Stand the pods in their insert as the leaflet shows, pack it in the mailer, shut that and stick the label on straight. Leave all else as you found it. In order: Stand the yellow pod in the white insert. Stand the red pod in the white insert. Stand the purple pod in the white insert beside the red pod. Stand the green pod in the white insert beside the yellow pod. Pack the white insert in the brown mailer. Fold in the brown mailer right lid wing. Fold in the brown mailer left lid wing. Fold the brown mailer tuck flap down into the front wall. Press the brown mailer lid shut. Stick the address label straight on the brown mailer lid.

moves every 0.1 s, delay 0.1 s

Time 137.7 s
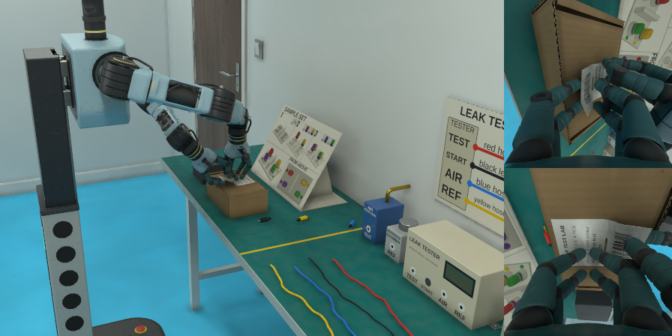C521 R490684712498598517409506460003t518490631i519509630m481510631r481490631e477600633 L477682700562573528567432530016t519516631i519484632m481485631r481516631e410626751

L474490489t500499500i500501499
Rt501499501 L475493489
Rt501500500 L480495491
Rt501501500i500507503 L488497494
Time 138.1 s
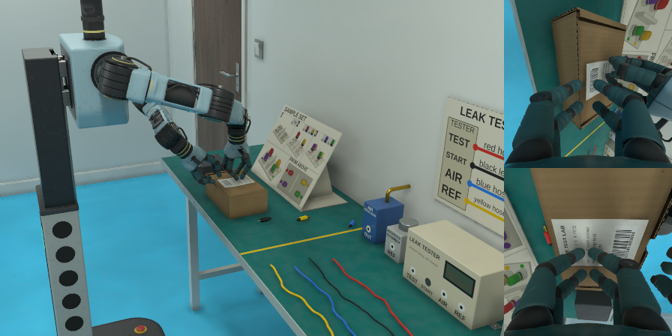C521 R490684712499598518409506460003t518489631i519508631m481510631r481490631e477600633 L468679696562573528566432531014t519515631i519485631m481485631r481515631e408627751

hold
hold
Ri500508503
Rt500501500
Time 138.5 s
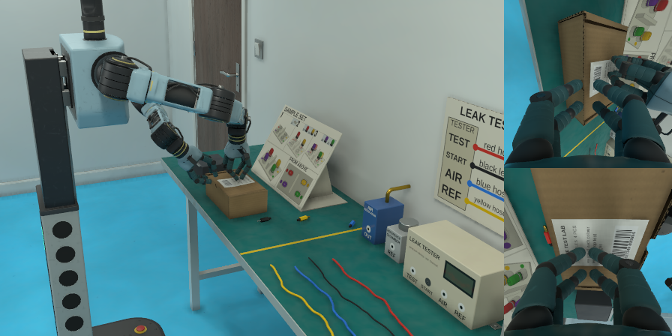C521 R490684712499598518409506460003t519489631i519508631m481510631r481490631e477600633 L467679695562573528566432531014t519515631i519485631m481485631r481515631e408628751

hold
Ri500508504
Rt500501501
Ri500508504 L501500500
hold
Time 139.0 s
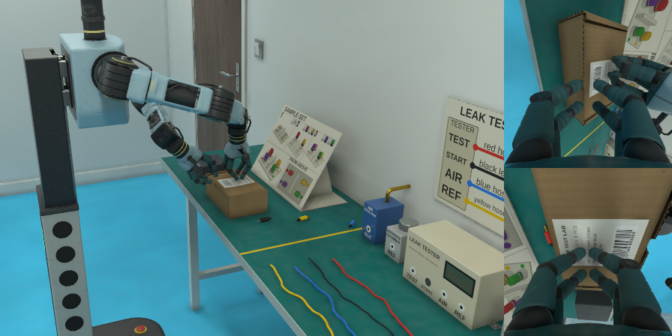C521 R490684712499598518409506460003t519490632i519509631m481510631r481490631e477600633 L467679695562573528566432531014t519515631i519485631m481485631r481515631e408628751

Rt500501500i500508503
hold
Ri500509503
Rt500501499
R499506499 L499500501
R499500499 L492498509
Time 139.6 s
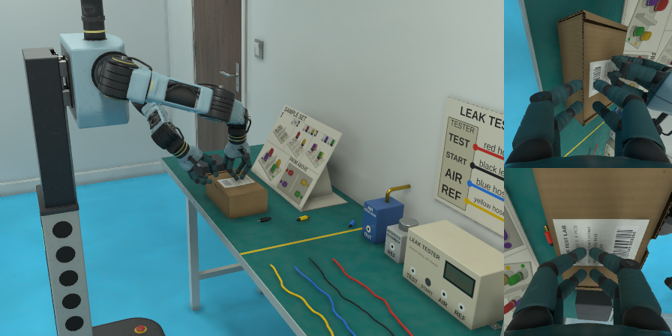C521 R490684712499598518409506460002t519491631i519509631m481510631r481490631e477600633 L467679695562573528566432531014t519515631i519485631m481485631r481515631e408628751

R500494499501500500500 L484495519e491493521
R505493498500500496500t500499500 L479492537
R510493496499500492500 L477490552
R517495494498501487500i500497499 L477490563
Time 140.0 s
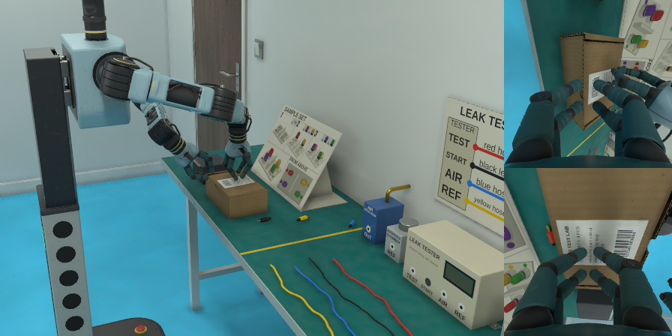C521 R492682711502598518409509460010t519491631i519517634m481510631r481490631e478599632 L462676705562573528567432531014t519515631i519485631m481485631r481515631e403624761

R522496493497502484500i500494497 L477490566
R525497493496502483500i500493497 L480491561
R524499493496501483500 L482492553
R516506494497501488500 L487494538
